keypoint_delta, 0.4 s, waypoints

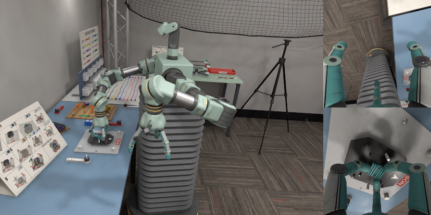R -320 779 1238, 0 100 0, 100 0 -2, 36, tips 0 -24 132, 22 12 131, -25 13 133. L -5 506 760, 0 100 0, -95 0 -31, 142, tips 0 82 147, 71 -41 147, -71 -41 147. Base. Camera 810, 3 41 91, 100 -6 0

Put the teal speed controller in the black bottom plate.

R500501500496501500505501500t500499500i501501500m498500500 L500500500 B500500500
